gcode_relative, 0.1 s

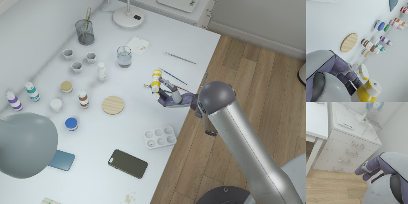R 399 -565 277, 0 0 -100, 100 0 0, 106, tips 16 -12 136, 28 115 137, 6 116 138, -18 116 134. L 617 231 170, 77 35 53, -33 -50 80, 29, tips 16 -26 137, 24 -71 138, 5 -70 138, -13 -66 133. Camera 145 614 946, 44 -35 -83, -54 -84 7

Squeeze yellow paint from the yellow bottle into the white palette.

T2 G91 G1 X-11.9 Y8.9 Z-1.0 A-4.7 B-2.1 C2.0 S14.2
